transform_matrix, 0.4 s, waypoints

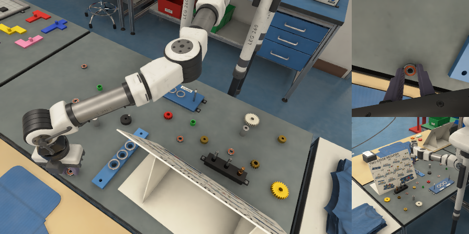R 901 -96 16, 0 -1 -100, -50 87 -1, 24. Base. Camera 1007 272 662, -56 -26 -79, -51 85 9
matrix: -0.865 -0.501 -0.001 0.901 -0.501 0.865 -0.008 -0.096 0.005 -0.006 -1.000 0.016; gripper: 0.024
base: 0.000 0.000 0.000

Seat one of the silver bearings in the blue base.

matrix: -0.868 -0.496 -0.003 0.870 -0.496 0.868 -0.005 -0.094 0.005 -0.003 -1.000 0.052; gripper: 0.000
